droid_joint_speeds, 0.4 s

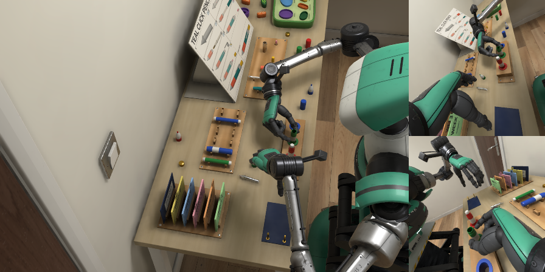R joints 57 72 -50 116 139 -70 -12, 351 -126 72, -75 44 -50, 51 86 0, 16, tips 15 25 124, 15 69 126, 7 43 69, -10 41 62, -21 39 56. L joints 91 65 -56 139 92 -72 14, 389 86 137, 0 0 -100, -49 87 0, 96, tips 15 12 123, 21 -106 124, 4 -106 125, -13 -107 122, -28 -104 102. Torso joints 127. Base. Camera 352 859 1298, 18 -60 -78, -98 -21 -6

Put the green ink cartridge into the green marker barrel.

[0.13, -0.02, 0.09, 0.04, -0.01, -0.06, 0.16, 0.80, 0.000, 0.000, 0.000, 0.000, 0.000, 0.000, 0.000, 0.001, 0.005, 0.000, 0.000, 0.006, 0.001, -0.001, 0.009, 0.00, 0.00, 0.00, 0.00, 0.00, 0.00, 0.00, 0.00, 0.000, 0.000, 0.000, 0.000, 0.000, 0.000, 0.000, 0.000, 0.000, 0.000, 0.000, 0.000, 0.000, 0.000, 0.000, 0.000, 0.000, 0.000, 0.000]
